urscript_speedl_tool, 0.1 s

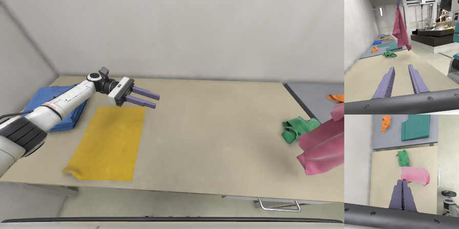R 483 59 202, 26 91 34, -16 38 -91, 3. L -72 366 378, 95 18 -25, -26 0 -97, 40. Base. Head 0 50. Camera 1368, 0 77 64, 100 0 0

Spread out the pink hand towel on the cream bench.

speedl(in_tool([0.052, 0.102, 0.149, 0.00, 0.00, 0.00]), a=5) # right
rq_move(245) # right
speedl(in_tool([0.000, 0.000, 0.000, 0.00, 0.00, 0.00]), a=5) # left
rq_move(176) # left
set_base([0.000, 0.000, 0.00])
set_head([0.00, 0.00])
